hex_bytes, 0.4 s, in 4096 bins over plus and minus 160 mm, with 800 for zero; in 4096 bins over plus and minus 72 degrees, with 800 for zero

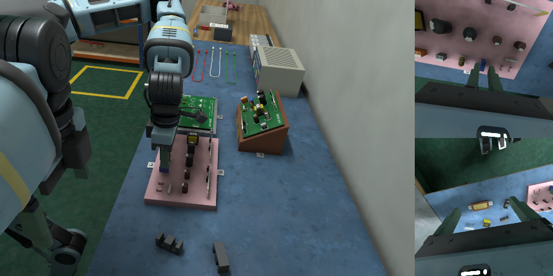R -168 324 274, 0 100 0, 5 0 100, 110. L -62 502 581, 0 100 0, -6 0 -100, 19. Base. Camera 545, 6 59 81, 100 -9 0

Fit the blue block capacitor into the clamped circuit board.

8008008008008008000007E27E38FF800800800D32800800800
